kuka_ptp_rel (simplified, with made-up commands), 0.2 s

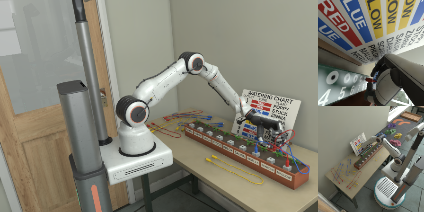R joints -5 59 80 119 -66 -93, 732 -160 856, -30 -69 -66, 92 -40 0, 10, tips 24 45 155, 25 89 157, 9 62 105, -14 57 94, -30 55 85. Torso joints 589. Base. Camera -246 -1044 1558, 36 87 -33, 91 -41 -10

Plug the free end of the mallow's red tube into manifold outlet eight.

PTP_REL {A1 0.24, A2 -1.62, A3 1.15, A4 0.13, A5 0.07, A6 -0.63}
